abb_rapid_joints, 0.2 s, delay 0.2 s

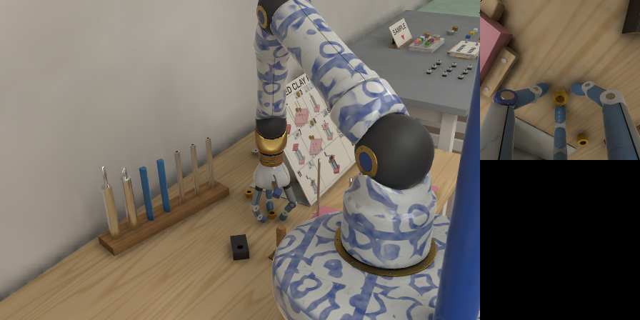R joints 36 58 -9 103 23 22 -64, 386 -309 15, 1 1 -100, 100 1 1, 40, tips 0 -28 147, 24 14 146, -24 14 146. Torso joints 584. Base. Camera -45 716 785, 39 -78 -48, -90 -42 -5
MoveAbsJ [36.3,57.5,-9.3,102.7,23.5,21.5,-63.9], vmax, fine, tool0;
g_MoveTo 39.7;
Set_thumb [0.0,-27.9,146.5];
Set_index [24.3,13.7,146.3];
Set_middle [-23.8,14.1,146.3];
Set_torso [583.9];
Set_base [0.0,0.0,0.0];

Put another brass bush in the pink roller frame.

MoveAbsJ [36.2,56.8,-9.5,103.1,23.4,21.9,-63.8], vmax, fine, tool0;
g_MoveTo 31.3;
Set_thumb [0.0,-22.9,146.6];
Set_index [20.3,11.7,146.3];
Set_middle [-20.2,12.1,146.3];
Set_base [-0.1,0.2,0.0];
